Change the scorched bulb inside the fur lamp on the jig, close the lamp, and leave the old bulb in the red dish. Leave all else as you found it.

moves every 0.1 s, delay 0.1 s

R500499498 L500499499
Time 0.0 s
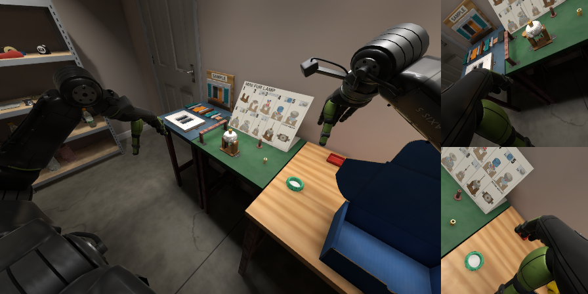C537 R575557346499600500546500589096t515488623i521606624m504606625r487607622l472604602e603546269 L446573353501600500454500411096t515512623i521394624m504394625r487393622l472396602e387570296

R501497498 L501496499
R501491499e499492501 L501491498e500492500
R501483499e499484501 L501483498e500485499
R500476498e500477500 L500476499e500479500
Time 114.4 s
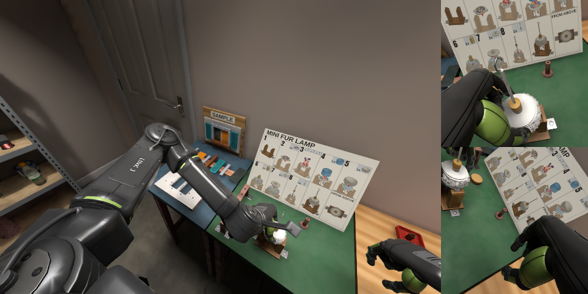C537 R597614280500600500492500600015t515526624i515568625m507544574r490540566l478539559e628563186 L546632309537592484460500408032t515487624i515423625m506456564r490458557l479459552e460563338

hold
hold
hold
L499500500
hold
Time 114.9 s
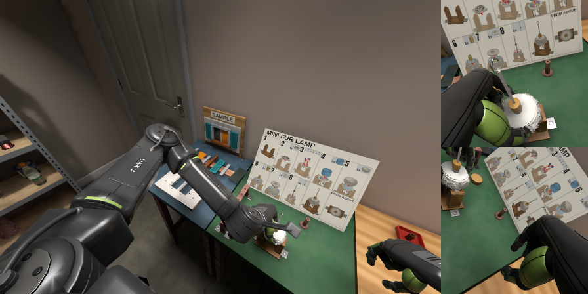C537 R597614280500600500492500600015t515526624i515568625m507544574r490540566l478539559e628563186 L546632309537592484460500408032t515487624i515423625m506456564r490458557l479459552e460563338

L498500500
L498500499
hold
L499500499
hold
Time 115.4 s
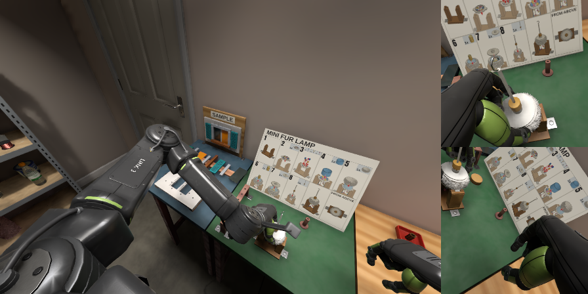C537 R597615280500600500492500600015t515526624i515568625m507544574r490540566l478539559e628563186 L546632309537592484460500408032t515486624i515423625m506456564r490458557l479459552e460564338

L499500500
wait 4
Lt500492500i501507500m500500501
Lt500497500i500501500m500500504r500501502l500500502
Lt500504500i500493500m500500506r500501504l501501506
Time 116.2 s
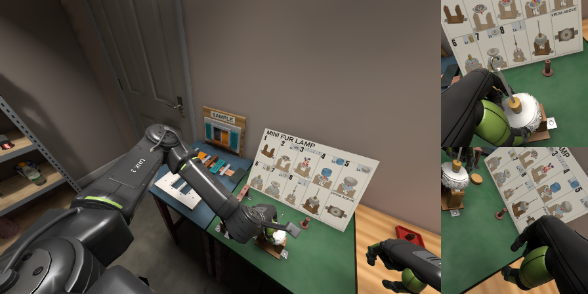C537 R597615280500600500492500600015t515526624i515568625m507544574r490540566l478539559e628563186 L546633309537592484460500408033t515487624i515423625m506456565r490458557l479459552e460564338

Lt500507500i500490500m500500506r500501508l500501504
Lt500508500i500490500m500500506r500501506
Li500494500r500501504l500500502
Lt500502500i500498500
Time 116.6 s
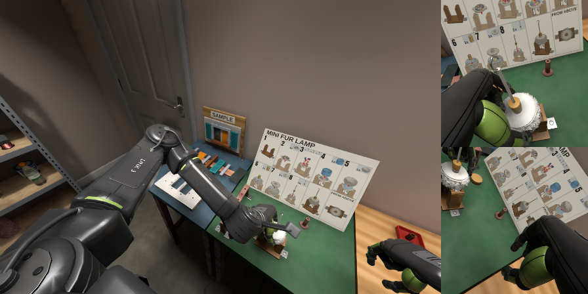C537 R597615280500600500492500600015t515526624i515568625m507544574r490540566l478539559e628563186 L546633309537592484460500408044t515494624i515412626m506456572r490460565l478460557e460564338

Lm500500501
hold
L499497499l500501501
L499494499500500501500
L499490499501500502500
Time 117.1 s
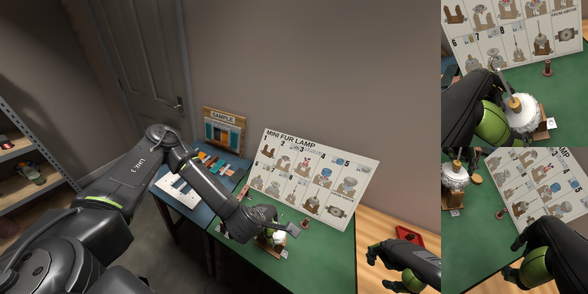C537 R597614280500600500492500600015t515526624i515568625m507544574r490540566l478539559e628563186 L546632309536592484460500408046t515495624i515411626m506456574r490460566l479461559e460564338

L500488499501500503500
L500487499501500504500
L500487500502500504500
L499488500502500505500
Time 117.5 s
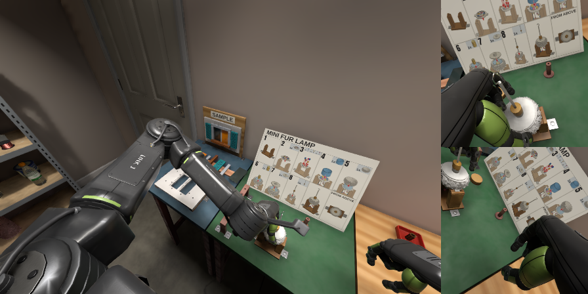C537 R597615280500600500492500600015t515526624i515568625m507544574r490540566l478539559e628563186 L546628309532594486460500408046t515495624i515411626m506456574r490460566l478461559e462559338

L499489499502500505500
L499491499502500504500
L499494499
hold
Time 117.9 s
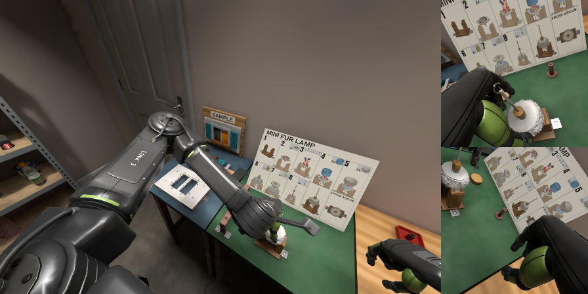C537 R597615280500600500492500600015t515526624i515568625m507544574r490540566l478539559e628563186 L546624309525596489460500408046t515495624i515411626m506456574r490460566l478461559e465554338

hold
L498500500500497500500t500496500i500503500
L498501500500492500500t500488500i500511500
L499500499500484500500t500488500i500511500
